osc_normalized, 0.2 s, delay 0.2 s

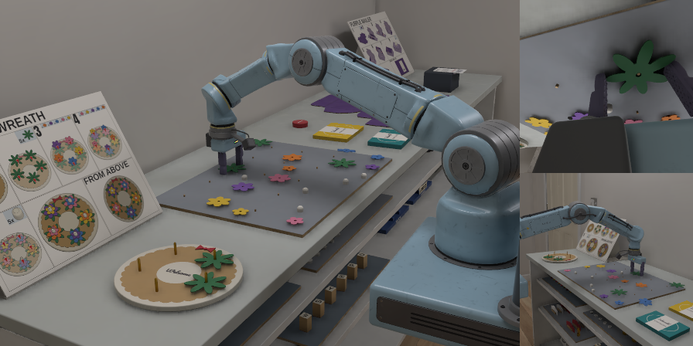R 729 -180 21, 0 1 -100, 0 -100 -1, 66. Base. Camera -146 1094 563, 49 -81 -34, -86 -51 -3

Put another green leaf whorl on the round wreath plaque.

[0.000, -0.001, 0.049, 0.000, 0.000, 0.000, -0.55, 0.000, 0.000, 0.000]
